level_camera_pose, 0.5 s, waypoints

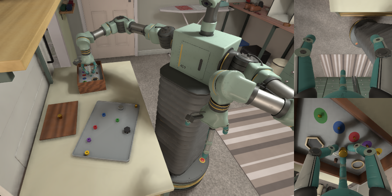R -384 692 1041, 1 100 -1, -32 1 95, 28, tips 0 -22 146, 19 11 145, -19 11 146. L 233 524 391, 0 100 0, -69 0 72, 142, tips 0 82 147, 71 -41 147, -71 -41 147. Base. Camera 764, 2 66 75, 100 -3 0
R404673510501600499468501595028t500500500i500500500m500500500 L558631348500600500431500572142t500500500i500500500m500500500 B500500500

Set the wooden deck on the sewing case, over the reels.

R404669510500600500468500595039t500495500i505502501m497502500
